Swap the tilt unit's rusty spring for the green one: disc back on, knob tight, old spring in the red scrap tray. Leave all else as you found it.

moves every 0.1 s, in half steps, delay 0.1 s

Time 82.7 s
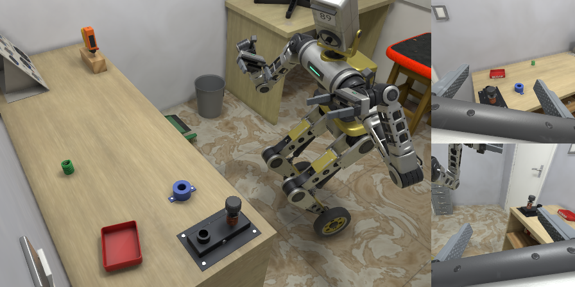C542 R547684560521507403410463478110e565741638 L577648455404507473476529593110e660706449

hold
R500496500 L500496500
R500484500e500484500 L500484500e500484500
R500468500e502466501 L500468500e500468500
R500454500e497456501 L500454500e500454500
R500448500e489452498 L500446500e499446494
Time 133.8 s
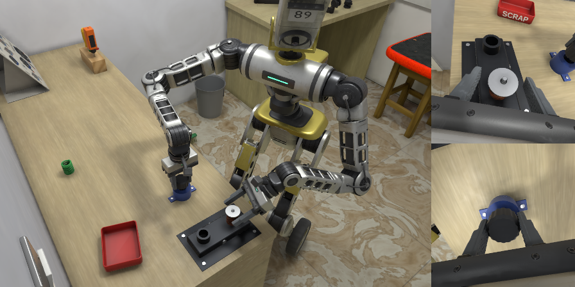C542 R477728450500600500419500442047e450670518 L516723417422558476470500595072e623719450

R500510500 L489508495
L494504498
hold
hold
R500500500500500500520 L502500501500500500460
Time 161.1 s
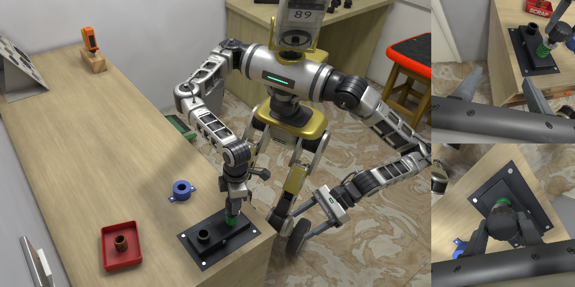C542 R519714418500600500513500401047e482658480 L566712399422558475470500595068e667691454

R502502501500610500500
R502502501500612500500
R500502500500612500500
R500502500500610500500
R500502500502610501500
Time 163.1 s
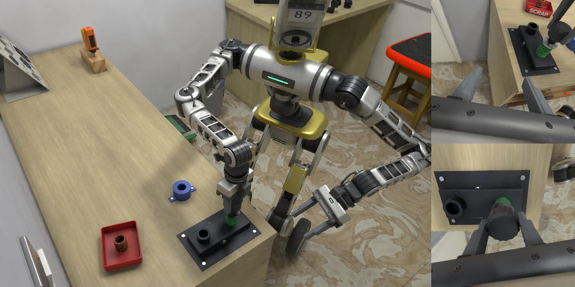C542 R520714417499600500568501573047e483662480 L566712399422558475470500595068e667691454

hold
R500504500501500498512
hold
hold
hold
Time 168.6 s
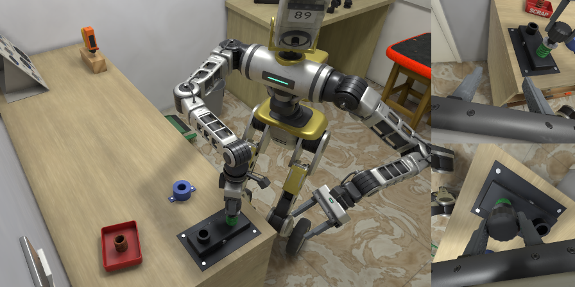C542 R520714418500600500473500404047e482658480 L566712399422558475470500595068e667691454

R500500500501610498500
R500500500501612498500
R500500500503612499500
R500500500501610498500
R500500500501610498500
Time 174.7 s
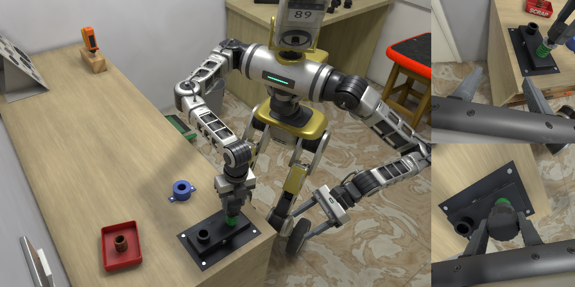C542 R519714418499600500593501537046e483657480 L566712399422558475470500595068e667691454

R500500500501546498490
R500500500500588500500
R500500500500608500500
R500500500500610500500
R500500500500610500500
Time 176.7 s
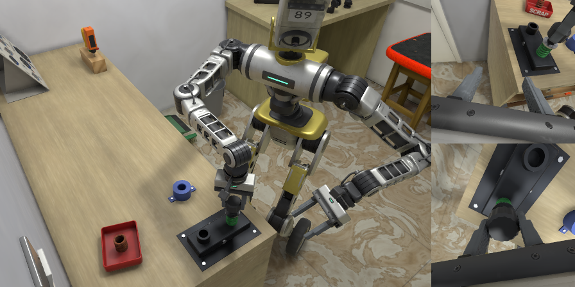C542 R520714418500600500404500527046e483659480 L566712399422558475470500595068e667691454

R500500500501610498500
R500500500501612498500
R500500500501612498500
R500500500501610498500
R500500500501610498500
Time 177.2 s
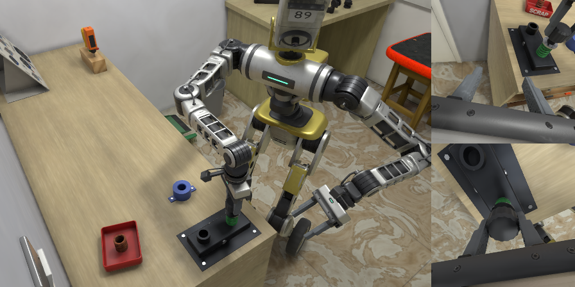C542 R520714418499600500475500597046e483660480 L566712399422558475470500595068e667691454

R500500500501612498500e502514501
R500500500501612498500
R500500500501602498500
R500500500501564498500
hold
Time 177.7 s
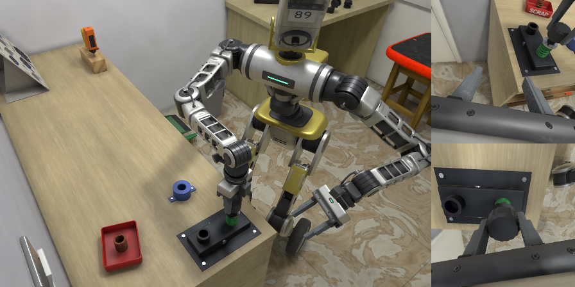C542 R520714418499600500566500575046e483663480 L566712399422558475470500595068e667691454

hold
hold
R500500500501500498513
hold
hold
hold
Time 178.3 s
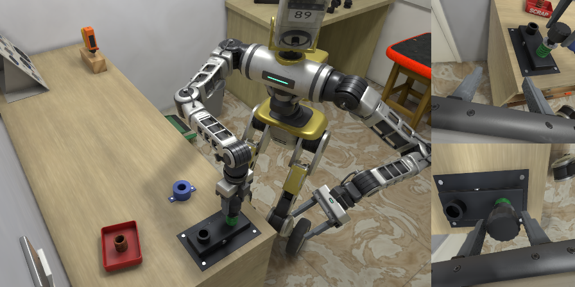C542 R519714418500600500569500572059e483663480 L566712399422558475470500595068e667691454

R502500501500476500500
R500500500500430500500
R500500500498400499500
R500500500498392499500
R500500500500390500500
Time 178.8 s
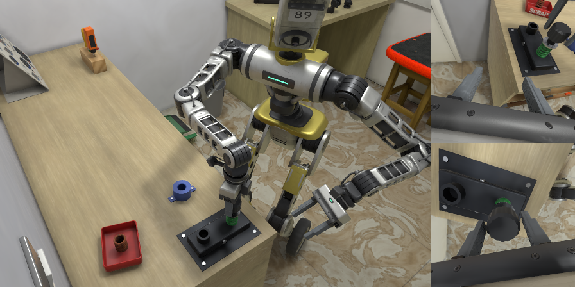C542 R520714418500600500532500595059e483662480 L566712399422558475470500595068e667691454

R500500500500388500500
R500500500500388500500
R500500500500390500500
R500498500498390499500
R500500500498390499500
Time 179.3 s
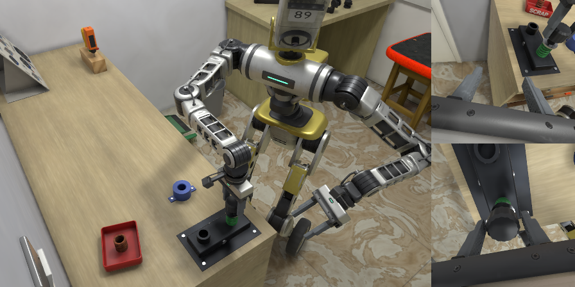C542 R520714418500600500434500575059e483660480 L566712399423558475470500595068e667691454

R500500500500390500500
R500500500500390500500
R500500500500388500500
R500500500498388499500
R501500498498390499500
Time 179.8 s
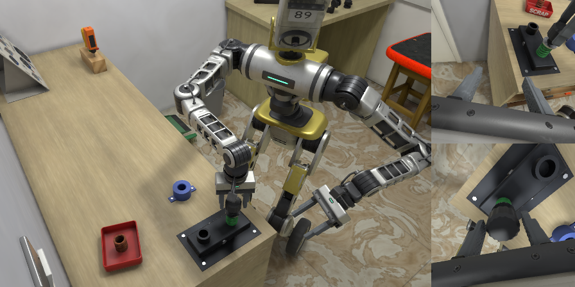C542 R519714418500600500402500480059e483659480 L566712399423558475470500595068e667691454

R500500500500390500500
R500500500500390500500
R500500500500390500500
R500500500500390500500
R500500500500388500500
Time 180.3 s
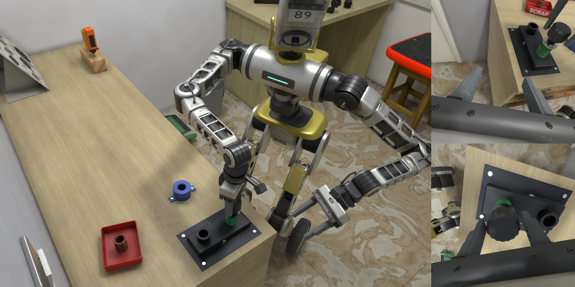C542 R520714418500600500467500405059e483658480 L566712399422558475470500595068e667691454

R500500500500388500500
R500500500500390500500
R500500500498390499500
R500500500500390500500
R500500500500390500500
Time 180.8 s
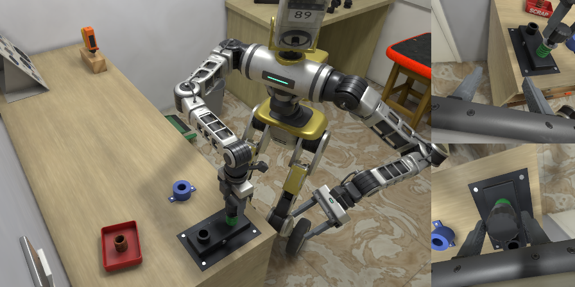C542 R520714418500600500566500425059e482657480 L566712399422558475470500595068e667691454

R500500500500390500500
R500500500500388500500
R500500500500388500500
R500500500500414500500
R500500500500460500500
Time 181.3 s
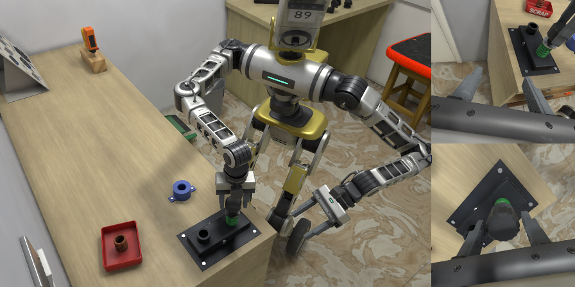C542 R520714418500600500598500519059e483657480 L566712399422558475470500595068e667691454

R500500500500490500500
hold
R500500500500500500460
R500500500500500500460
R500500500500500500460
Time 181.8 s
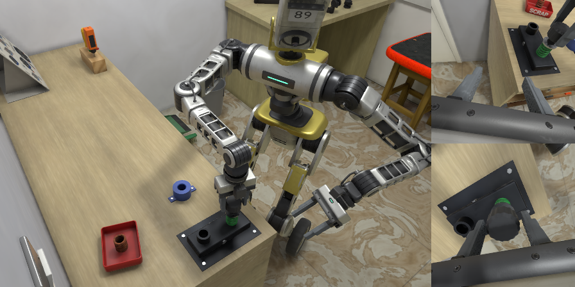C542 R520714418500600500593500537048e483657480 L566712399422558475470500595068e667691454

R500500500500502500490
R500500500500526500490
R500500500500570500490
R500500500500600500500
R500500500500608500500
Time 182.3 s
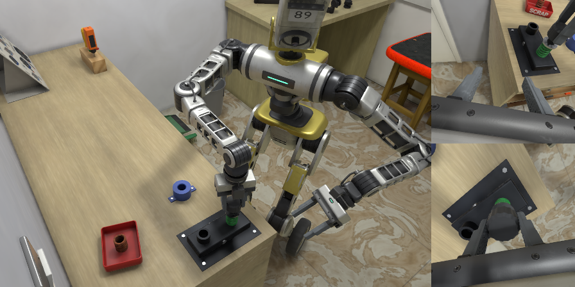C542 R520714418500600500599500513047e483657480 L566712399422558475470500595068e667691454

R500500500500610500500
R500500500500610500500
R502500501501610498500
R502500501501612498500
R502500501501612498500
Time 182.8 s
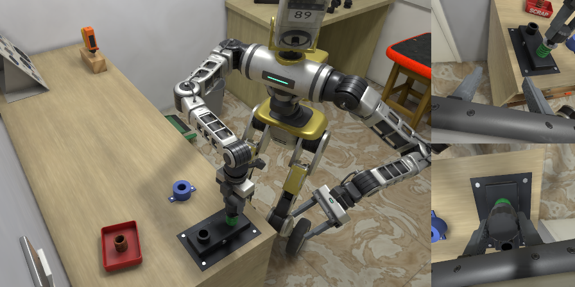C542 R519714418500600500562500421047e482657480 L566712399423558475470500595068e667691454

R502500501501610498500e499510502
R502500501501610498500
R502500501501612498500
R500500500501612498500
R500500500501610498500
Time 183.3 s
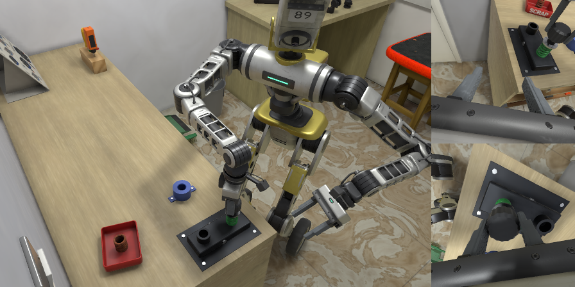C542 R519714418499600500463500407047e482658480 L566712399423558475470500595068e667691454

R500500500501610498500
R500500500501610498500
R500500500501610498500
R500500500501612498500
R500500500501612498500
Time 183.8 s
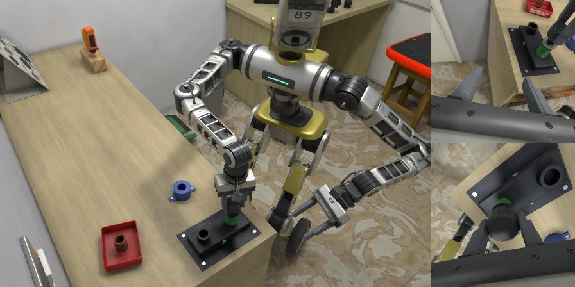C542 R519715418499600500401499485047e483659480 L566712399422558475470500595068e667691454

R500500500501610498500
R500500500501610498500
R500500500501612498500
R500500500500612500500e503514499
R500500500500610500500
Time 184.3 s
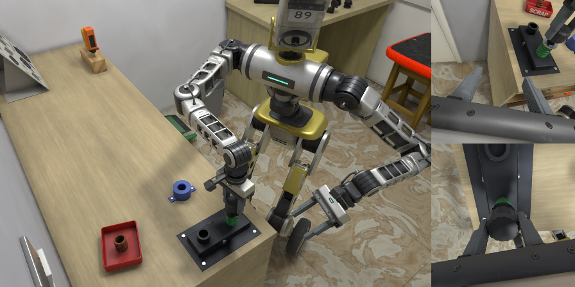C542 R520715418499600500438500578047e483660480 L566712399422558475470500595068e667691454

R500500500500610500500
R500500500500610500500
R500500500500610500500
R500500500500612500500
R500500500500586500500
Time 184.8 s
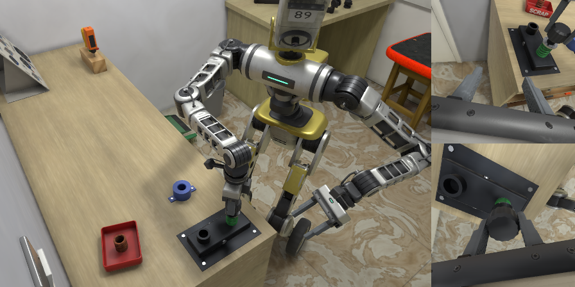C542 R520715418500600500526500597047e483662480 L566712399423558475470500595068e667691454

R500500500500542500500
hold
hold
R500500500500500500513
hold
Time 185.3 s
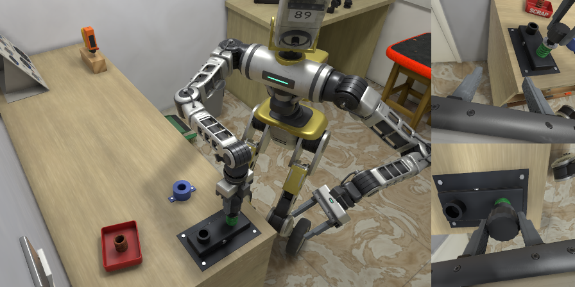C542 R520715418500600500570500572047e483663480 L566712399422558475470500595068e667691454

hold
hold
R500500500500492500500
R500500500500452500500
R500500500500412500500
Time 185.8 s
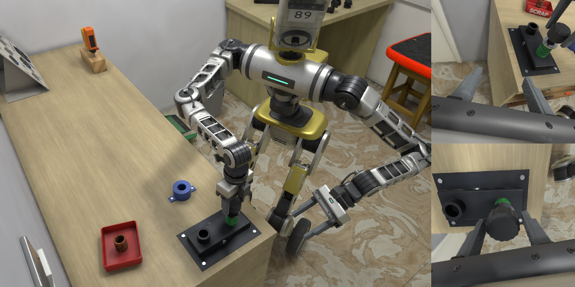C542 R520715418500600500564500577060e483663480 L566712399422558475470500595068e667691454

R500500500500394500500
R500498500500390500500
R500500500500390500500
R500500500500390500500
R500500500501390498500
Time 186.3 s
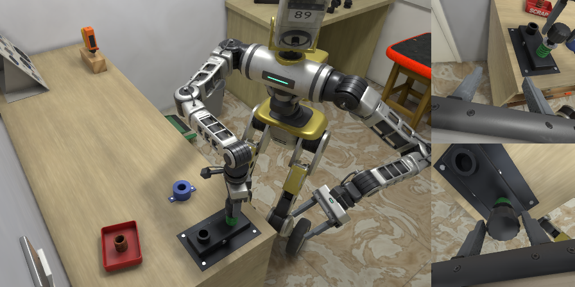C542 R520715418499600500470500596060e483661480 L566712399422558475470500595068e667691454

R500500500501390498500
R500500500498388499500
R500500500498388499500
R500500500500390500500
R500500500500390500500
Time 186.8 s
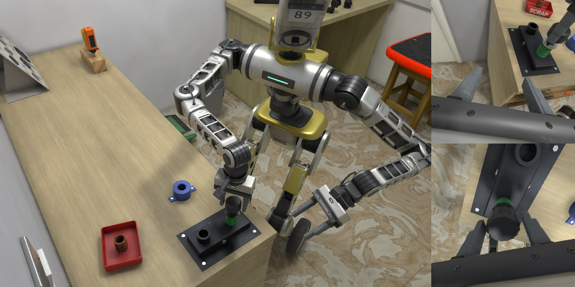C542 R519715418500600500402500522060e483660480 L566712399423558475470500595068e667691454

R500500500498390499500
R500500500498390499500
R500500500500390500500
R500500500500390500500
R500500500500390500500
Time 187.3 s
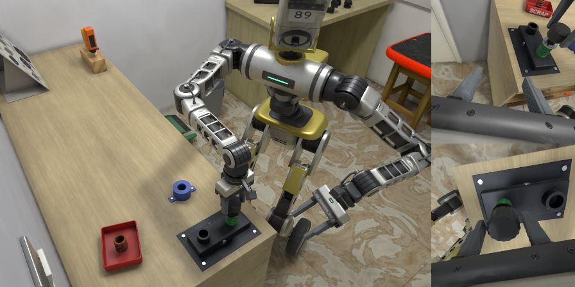C542 R520715418500600500432500427060e483659480 L566712399422558475470500595068e667691454

R500500500500390500500
R500500500500388500500
R500500500498396499500
R500500500500436500500
R500500500500478500500
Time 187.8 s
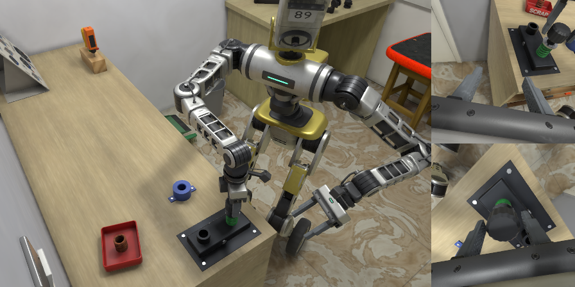C542 R520715418500600500522500403060e482658480 L566712399422558475470500595068e667691454

hold
R500500500500500500460
R500500500500500500460
R500500500500500500460
R500500500500502500490
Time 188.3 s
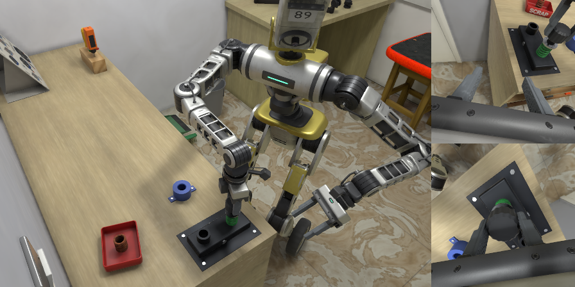C542 R520715418500600500527500404047e483658480 L566712399422558475470500595068e667691454

R500500500500508500490
R500500500500546500490
R500500500500586500500
R500500500500604500500
R500500500500608500500
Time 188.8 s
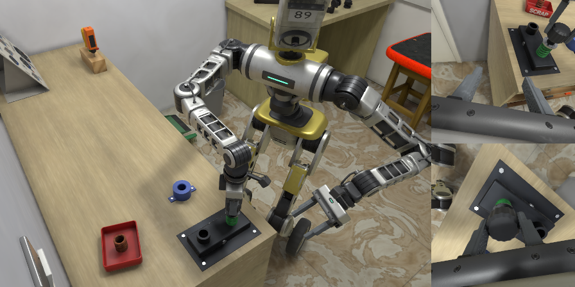C542 R520715418500600500483500401047e483658480 L566712399422558475470500595068e667691454

R500500500500610500500
R500500500500610500500
R500500500501610498500
R500500500501608498500
R500500500501608498500
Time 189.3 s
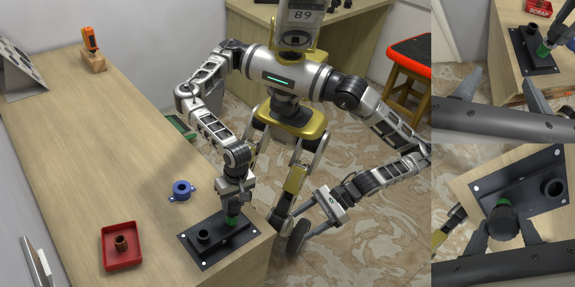C542 R520715418500600500407500464047e483659480 L566712399422558475470500595068e667691454

R500500500501610498500
R500500500501610498500e503514499
R500500500501608498500
R500500500501608498500
R500500500501610498500
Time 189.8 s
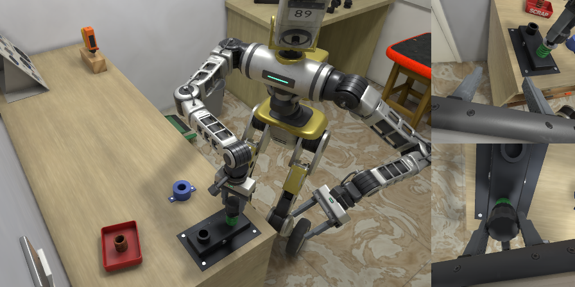C542 R519715418499600500421500561047e483661480 L566712399422558475470500595068e667690454

R500500500501610498500
R502500501501606498500
R500500500501594498500
R500500500501580498500
R500500500501566498500
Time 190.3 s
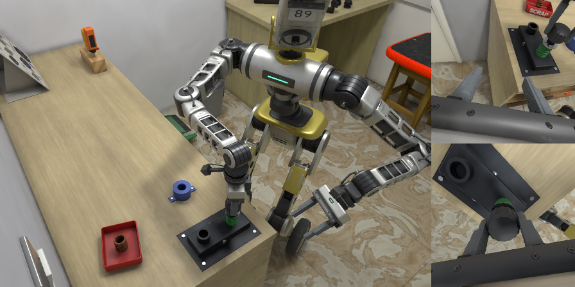C542 R519715418499600500503500600047e483662480 L566712399422558475470500595068e667690454

R500500500501552498500
R500500500501534498500
R500500500
hold
hold
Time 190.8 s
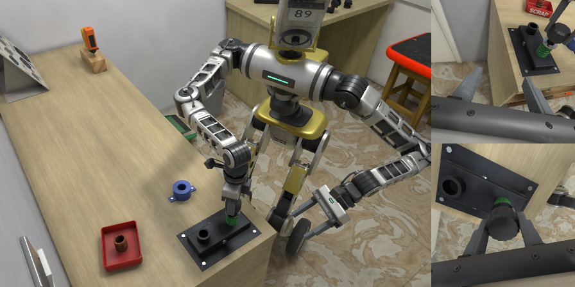C542 R520715418500600500529500596047e483662480 L566712399423558475470500595068e667690454

R500500500500510500528
hold
hold
R500500500
R500494500
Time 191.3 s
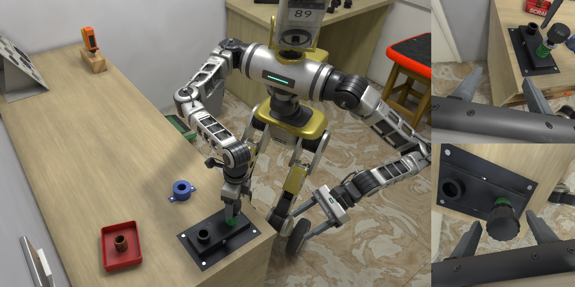C542 R520715418500600500533500595074e483662480 L566712399422558475470500595068e667690454

R500484500
R500466500
R500446500
R488432500
R467428500
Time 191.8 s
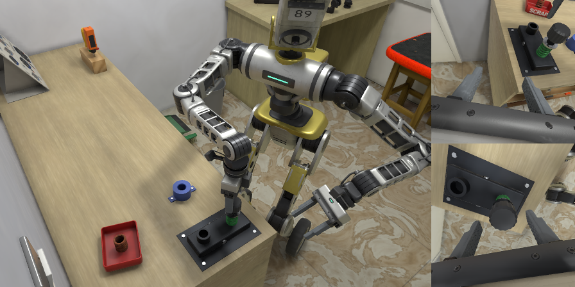C542 R519706418500600500533500594074e483659480 L566712399422558475470500595068e667690454

R446438499
R434458499
R443478500
R465492499
R487498499
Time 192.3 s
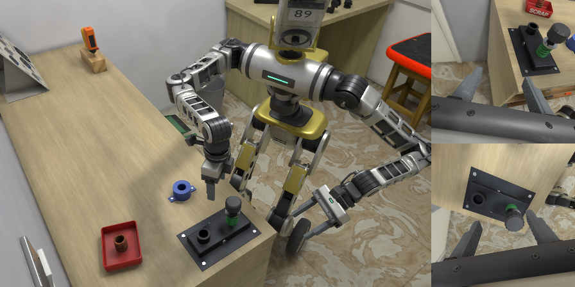C542 R506694418501600500533500594074e477651483 L566712399422558475470500595068e667690454

hold
hold
hold
hold
hold
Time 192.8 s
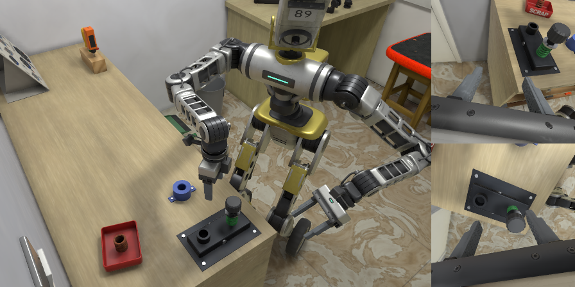C542 R505693417500600500533500594074e477651483 L566712399422558475470500595068e667690454

hold
hold
hold
hold
hold
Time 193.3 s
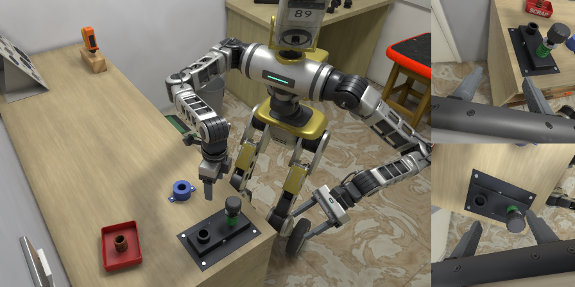C542 R505693417500600500533500594074e477651483 L566712399422558475470500595068e667690454

done
